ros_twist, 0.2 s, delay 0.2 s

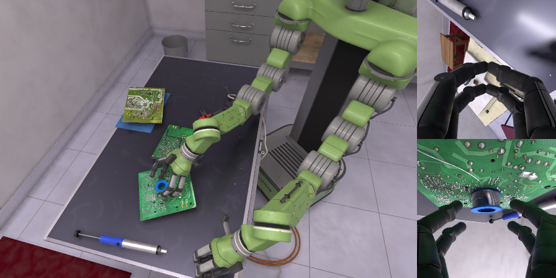R 784 18 70, 70 -6 -71, 10 99 2, 66, tips 19 -41 147, 18 41 146, -18 41 146, -18 -41 146. L 796 318 89, 62 -19 -76, -71 28 -64, 0, tips 18 7 143, 18 -4 144, -18 -6 143, -18 5 142. Camera 856 473 818, -32 -56 -77, -86 52 -2

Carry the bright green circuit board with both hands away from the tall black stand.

right_twist: {linear: {x: -0.049, y: 0.005, z: 0.100}, angular: {x: 0.00, y: 0.00, z: 0.00}}
right_gripper: {position: 0.066}
right_thumb: {thumb_x: 0.000, thumb_y: 0.000, thumb_z: 0.000}
right_index: {index_x: 0.000, index_y: 0.000, index_z: 0.000}
right_middle: {middle_x: 0.000, middle_y: 0.000, middle_z: 0.000}
right_ring: {ring_x: 0.000, ring_y: 0.000, ring_z: 0.000}
left_twist: {linear: {x: 0.000, y: 0.000, z: 0.000}, angular: {x: 0.00, y: 0.00, z: 0.00}}
left_gripper: {position: 0.000}
left_thumb: {thumb_x: 0.000, thumb_y: -0.034, thumb_z: -0.017}
left_index: {index_x: 0.000, index_y: 0.042, index_z: -0.024}
left_middle: {middle_x: 0.000, middle_y: 0.043, middle_z: -0.021}
left_ring: {ring_x: 0.000, ring_y: -0.043, ring_z: -0.021}
